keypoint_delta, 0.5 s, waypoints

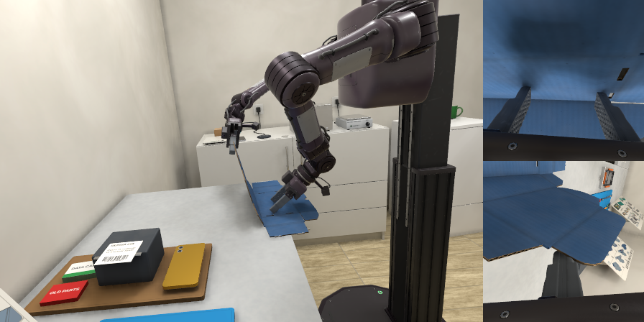R -54 224 1008, -7 49 -87, 18 -85 -49, 0. L 71 389 886, -73 68 10, -14 0 -99, 71. Base. Camera 1227, -3 26 97, 100 10 0

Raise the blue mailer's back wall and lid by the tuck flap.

R629501501495502502497495498 L499508498504505500505505500 B500500500
